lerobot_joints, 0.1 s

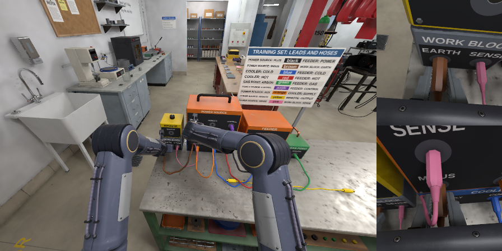R joints -28 55 4 70 -67 41 69, 673 39 161, 70 -1 -72, -1 -100 1, 21. L joints -12 50 -19 90 -127 4 122, 673 209 45, 70 0 -71, 0 -100 -1, 21. Torso joints 511. Base. Camera 52 9 691, 80 8 -59, 10 -100 0
{"right_j1.pos": -27.7, "right_j2.pos": 54.7, "right_j3.pos": 3.8, "right_j4.pos": 70.2, "right_j5.pos": -66.9, "right_j6.pos": 40.9, "right_j7.pos": 69.1, "right_grip.pos": 19, "left_j1.pos": -11.7, "left_j2.pos": 49.8, "left_j3.pos": -19.1, "left_j4.pos": 89.9, "left_j5.pos": -126.6, "left_j6.pos": 4.5, "left_j7.pos": 121.8, "left_grip.pos": 19, "t1.pos": 511.3, "forward.pos": 0.0, "left.pos": 0.0, "turn_left.pos": 0.0}

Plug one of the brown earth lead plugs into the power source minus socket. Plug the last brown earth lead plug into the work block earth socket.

{"right_j1.pos": -27.3, "right_j2.pos": 55.5, "right_j3.pos": 3.5, "right_j4.pos": 68.7, "right_j5.pos": -67.6, "right_j6.pos": 39.9, "right_j7.pos": 69.0, "right_grip.pos": 0, "left_j1.pos": -11.3, "left_j2.pos": 50.7, "left_j3.pos": -18.8, "left_j4.pos": 88.0, "left_j5.pos": -126.6, "left_j6.pos": 4.7, "left_j7.pos": 121.8, "left_grip.pos": 0, "t1.pos": 511.5, "forward.pos": 0.2, "left.pos": 0.0, "turn_left.pos": 0.0}
